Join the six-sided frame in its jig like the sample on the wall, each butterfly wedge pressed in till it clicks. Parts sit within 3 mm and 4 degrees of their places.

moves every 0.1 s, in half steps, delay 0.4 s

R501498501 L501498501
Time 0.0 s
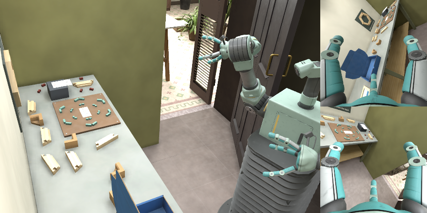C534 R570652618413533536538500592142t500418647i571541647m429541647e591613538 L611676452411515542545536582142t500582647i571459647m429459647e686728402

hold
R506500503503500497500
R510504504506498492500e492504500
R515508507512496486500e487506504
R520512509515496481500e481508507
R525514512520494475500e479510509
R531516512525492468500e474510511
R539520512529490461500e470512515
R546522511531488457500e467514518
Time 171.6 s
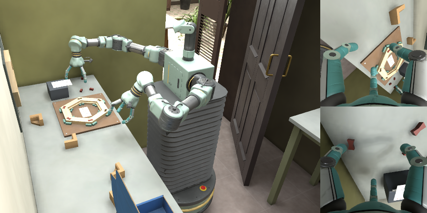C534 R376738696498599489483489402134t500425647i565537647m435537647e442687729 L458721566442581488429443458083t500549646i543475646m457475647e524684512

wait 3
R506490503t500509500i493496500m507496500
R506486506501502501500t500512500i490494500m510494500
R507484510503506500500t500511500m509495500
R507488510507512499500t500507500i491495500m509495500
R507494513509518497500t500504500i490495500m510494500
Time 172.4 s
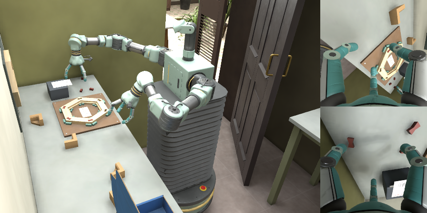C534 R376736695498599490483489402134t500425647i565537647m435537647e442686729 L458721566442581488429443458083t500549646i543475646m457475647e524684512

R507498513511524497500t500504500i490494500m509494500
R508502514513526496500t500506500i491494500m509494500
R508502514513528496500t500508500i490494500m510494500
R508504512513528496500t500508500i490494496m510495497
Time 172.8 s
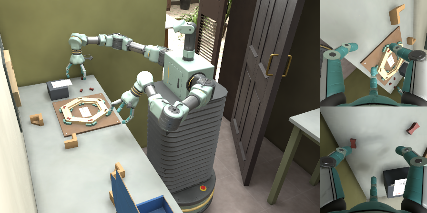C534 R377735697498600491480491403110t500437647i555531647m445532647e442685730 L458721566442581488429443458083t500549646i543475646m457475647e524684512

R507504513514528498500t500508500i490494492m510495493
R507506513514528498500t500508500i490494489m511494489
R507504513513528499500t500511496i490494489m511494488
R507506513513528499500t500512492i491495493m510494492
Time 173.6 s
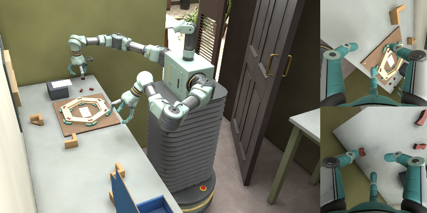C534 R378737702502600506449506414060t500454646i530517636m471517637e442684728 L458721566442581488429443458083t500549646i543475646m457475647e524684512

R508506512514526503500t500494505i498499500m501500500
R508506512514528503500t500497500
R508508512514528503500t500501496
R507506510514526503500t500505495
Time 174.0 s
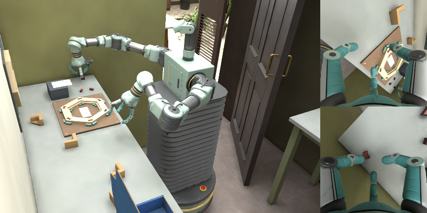C534 R379738705504599516434514426041t500471633i525514633m476514633e441685726 L458721566442581488429443458083t500549646i543475646m457475647e524684512

R507508510514524503500t500504498
R507508510511522503500
R505508509510520504500t500502500
R505508509508514503500
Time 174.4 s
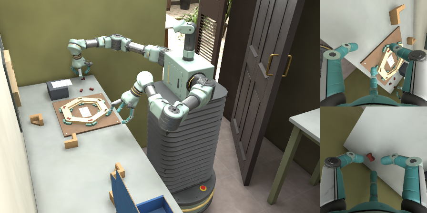C534 R380740707505597522424518438041t500468635i523513633m477514633e441685726 L458721566442581488429443458083t500549646i543475646m457475647e524684512

R506508506506510503500
R504506504
hold
hold
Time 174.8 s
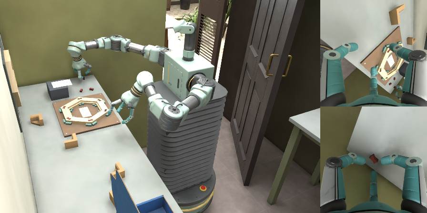C534 R381742709507596529415521451038t500472633i523513633m477514633e440686725 L458721566442581488429443458083t500549646i543475646m457475647e524684512

R504496499
hold
hold
hold
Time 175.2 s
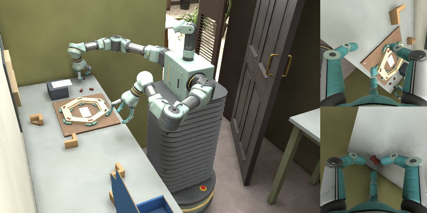C534 R381744710507595531413521455038t500473633i523513633m477514633e440687725 L458721566442581488429443458083t500549646i543475646m457475647e524684512

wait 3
R504510504t500505500i496498500m504497500
R505522509
R505530511i496498500m504497500
R505524509500502500500t500503500i496498500m504497500
R504516504t500503500i496498500m504498500
R503508503t500503500i496497500m505498500
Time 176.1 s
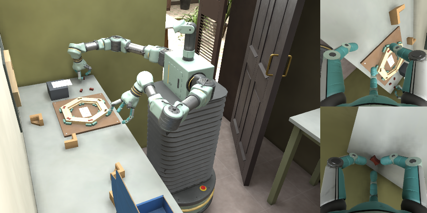C534 R381744710507595531413521455034t500475633i522512633m478513633e440687725 L458721566442581488429443458083t500549646i543475646m457475647e524684512

Rt500504500i496497500m505498500
Rt500504500i496498500m504497500
Rt500504500i496498500m504497500
Rt500504500i496498500m504497500
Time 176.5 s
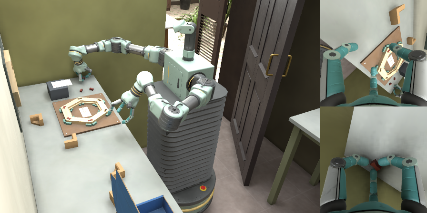C534 R381749712507595531413521456024t500480633i517510633m483510633e440690726 L458721566442581488429443458083t500549646i543475646m457475647e524684512

Rt500504500i496498500m505498500
R503494500t500502500i500501500m501500500
R503488500t500501498i497499497m503499497
R503480500t500503497i494497495m505497495
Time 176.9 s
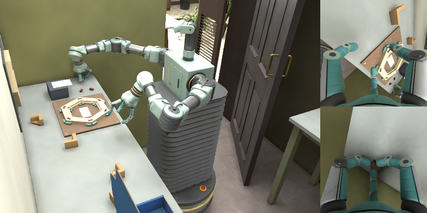C534 R381749712507595530413521456014t500484633i513507633m488507633e440690726 L458721566442581488429443458083t500549646i543475646m457475647e524684512

R504470499t500504496i492495494m507496494
R504462499m506497496
R504464499t500503498i493497496
R504472499t500502499m507498496
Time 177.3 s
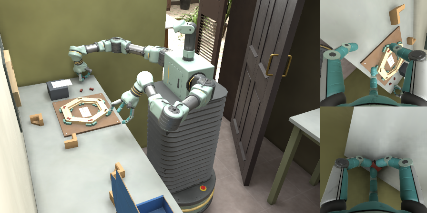C534 R381749712507595531413521456011t500486632i512507632m489506632e440690726 L458721566442581488429443458083t500549646i543475646m457475647e524684512

R503484497
hold
hold
R503496500
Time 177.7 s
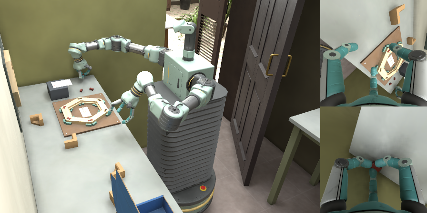C534 R381743712507595531413521456009t500487631i512506632m490505632e441687726 L458721566442581488429443458083t500549646i543475646m457475647e524684512

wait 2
Ri492498495
R504488496
R507476493500498500500m507499496
R510458485500492500500t500502500
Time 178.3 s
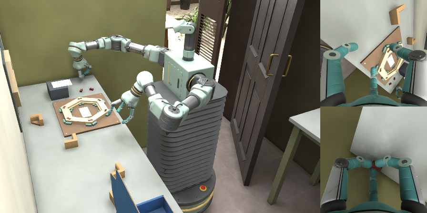C534 R381742712507595531413521456009t500487631i512506632m490505632e441686726 L458721566442581488429443458083t500549646i543475646m457475647e524684512

R516440474497480500500e507460502
R522430465494468503500e510454510
R525428462491460505500e516456520
R526434461491456508500
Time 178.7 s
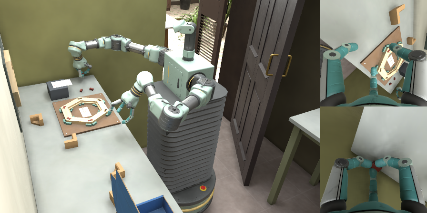C534 R382740712507595531413521455009t500487631i512506632m490505632e441685726 L458721566442581488429443458083t500549646i543475646m457475647e524684512

R526438461491456511500
R527442455494454511500
R528444451494454511500
R531450446496454510500
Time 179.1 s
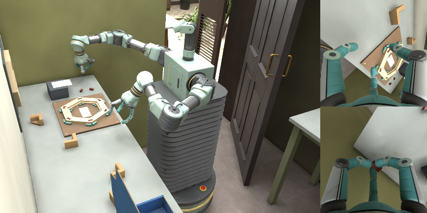C534 R385729706499596528423517439009t500487632i512506632m490505632e443678729 L458721566442581488429443458083t500549646i543475646m457475647e524684512

R534458443497454511500
R537466440497454511500
R537474437498454513500
R537482434498454510500m508499496
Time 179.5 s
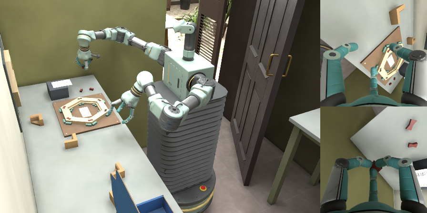C534 R389720698486596522442510419009t500487632i512506632m490505632e446674734 L458721566442581488429443458083t500549646i543475646m457475647e524684512

R540488432500454508500
R540494429503454506500t500501499
R539496427504454502500
R539498427509454497500
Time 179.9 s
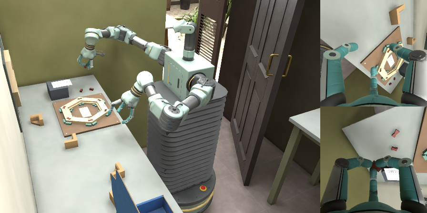C534 R394714687473595515467505406009t500487632i512506632m490505632e448673736 L458721566442581488429443458083t500549646i543475646m457475647e524684512

R539496427510454493500
R539496427510456490500
R537498429510456488500
R537502432512458486500t500501500
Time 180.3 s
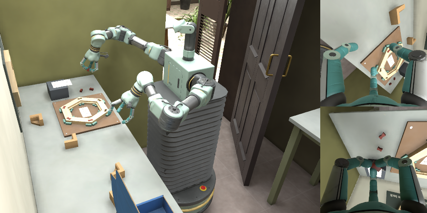C534 R400714675467594508494506400009t500487631i512506632m490505632e447673734 L458721566442581488429443458083t500549646i543475646m457475647e524684512

R536508433514456486500i491498494
R536514433514458486500
R534522434514456486500
R533530436513456488500
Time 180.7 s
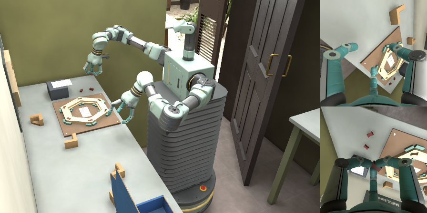C534 R408714660472596506525513404009t500487631i512506632m490505632e442669724 L458721566442581488429443458083t500549646i543475646m457475647e524684512

R531538440513456488500
R528544446513456488500
R528550451514456489500
R525558454513458490500
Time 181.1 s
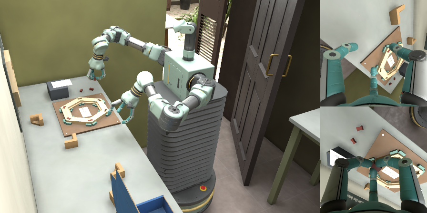C534 R414718649478597508551518416009t500487632i512506632m490505632e439668713 L458721566442581488429443458083t500549646i543475646m457475647e524684512

R525564454510460493500
R521564461506470497500e487528457
R516554474501482499500
R510534488
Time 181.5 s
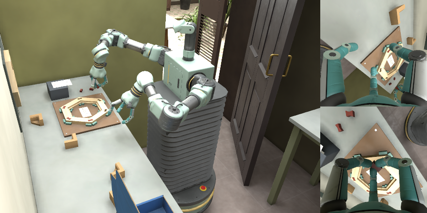C534 R418727640482598511572521434009t500487632i512506632m490505632e435670703 L458721566442581488429443458083t500549646i543475646m457475647e524684512

R506516497
hold
hold
hold
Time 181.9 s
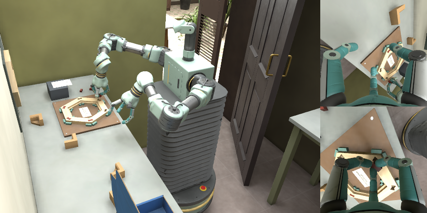C534 R421736634483598512581521445009t500487632i512506632m490505632e434674698 L458721566442581488429443458083t500549646i543475646m457475647e524684512

hold
hold
hold
R500498503
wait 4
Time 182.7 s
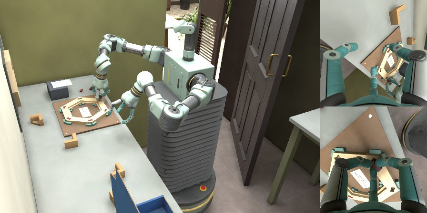C534 R421738634483598511581521445009t500487632i512506632m490505632e434675698 L458721566442581488429443458083t500549646i543475646m457475647e524684512

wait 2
R500502500500490497500m508499495
R497506497499480493500
R497512497499482493500
R499514499499490496500i490498493
R501514501
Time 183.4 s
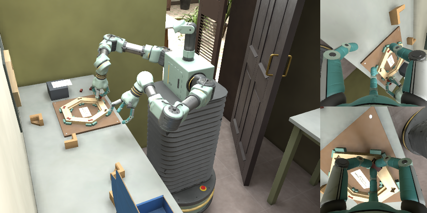C534 R421738634483598511582520446009t500487632i512506632m490505632e434675698 L458721566442581488429443458083t500549646i543475646m457475647e524684512

R501510501
R503508500t500501500
R503506500
hold
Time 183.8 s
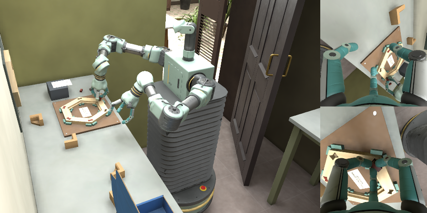C534 R420741634485598509587517453009t500487632i512506632m490505632e433677699 L458721566442581488429443458083t500549646i543475646m457475647e524684512

hold
hold
Rt500501500i493499495m506500497
Rt500501500i497499499m502500499
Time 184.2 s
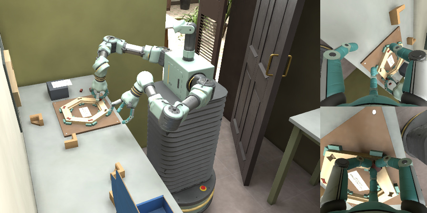C534 R420742634485598509587517453009t500487632i512506632m490505632e433678699 L458721566442581488429443458083t500549646i543475646m457475647e524684512

Rt500499500i501500500m499500500
Rt500497500i502501500m498501500
Rt500496500i503502500m497502500
Rt500496500i503502500m497502500
Rm497502500
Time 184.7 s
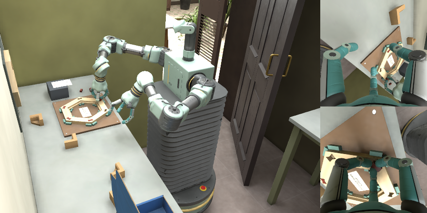C534 R420742634485598509587517453009t500487632i512506632m490505632e433678699 L458721566442581488429443458083t500549646i543475646m457475647e524684512

hold
hold
hold
R503492500t500497500i503502500m496503500
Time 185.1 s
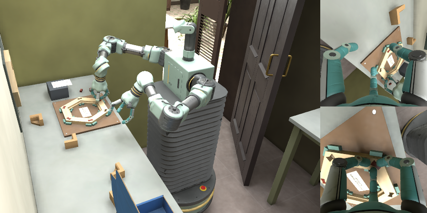C534 R420742634485598509587517453017t500482632i515508632m487507632e433678699 L458721566442581488429443458083t500549646i543475646m457475647e524684512

R503486500t500491500i508505500m490506500
R503480500m491506501
R501476501m494504501
R500466506i502502501
R495458515499500501500
R489454535497496506500
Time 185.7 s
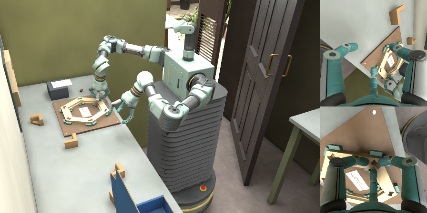C534 R420741634485598509587517453029t500477632i519511632m480511632e433678699 L458721566442581488429443458083t500549646i543475646m457475647e524684512

R479458556494494511500
R470466581490490518500
R462476599488490522500
R458490609492488518500
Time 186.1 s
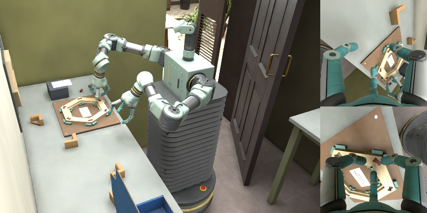C534 R420736635485598509587517453038t500473632i523514633m477514633e434675700 L458721566442581488429443458083t500549646i543475646m457475647e524684512

R455502612501490510500
R455522606509490497500
R456538599514492489500
R462550585513492485500
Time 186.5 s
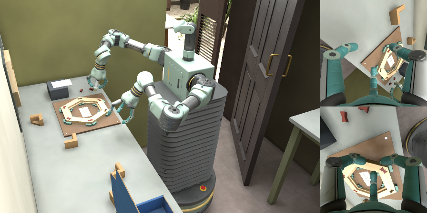C534 R413730652473596501587525457038t500473632i523514633m477514633e440674721 L458721566442581488429443458083t500549646i543475646m457475647e524684512

R470552570510494488500
R480544549
R491532528503498497500
R497516511
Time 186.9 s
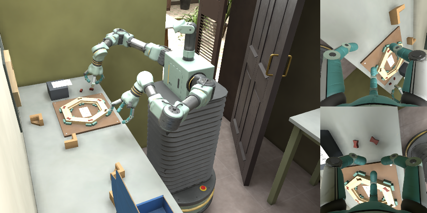C534 R405735668476597505590524463038t500473632i523514633m477514633e444677730 L458721566442581488429443458083t500549646i543475646m457475647e524684512

hold
hold
hold
hold
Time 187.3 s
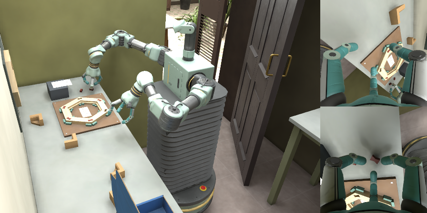C534 R402743676480598507592521466038t500473632i523514633m477514633e446681734 L458721566442581488429443458083t500549646i543475646m457475647e524684512

hold
hold
R503496497
hold
hold
R504496499
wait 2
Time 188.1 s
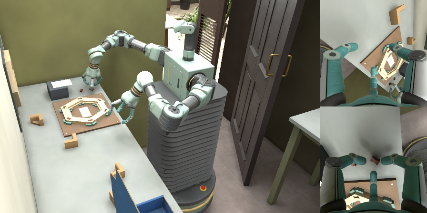C534 R401743676480598507592521466038t500473632i523514633m477514633e446681735 L458721566442581488429443458083t500549646i543475646m457475647e524684512

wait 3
R499510501500496500500t500506500i496497500m504498500
R494524503499492499500
R493530501i496497500m504497500
R496526501t500503500i495497500m504497500
R497516500i495497500m504497500
R500510500t500502500i495497500m504498500
